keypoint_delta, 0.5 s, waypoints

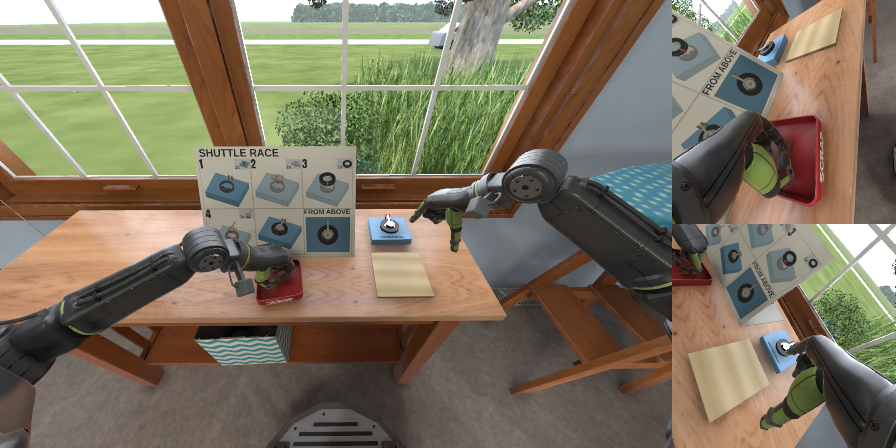R 227 371 377, 0 100 1, -59 0 81, 72, tips 15 -12 123, 15 105 124, 6 44 74, -10 40 66, -21 39 59. L -145 500 327, 1 100 1, -75 1 -67, 0, tips 18 -36 106, 19 -53 108, 7 -45 63, -10 -43 56, -22 -42 51. Base. Camera 508, 0 68 74, 100 0 0

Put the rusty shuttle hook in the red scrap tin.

R500500500t501500500i500501500m500500500r500500500l500500500 L500500500496500497504500503t500503500i499491500m500502508r500503507l500501504 B500500500
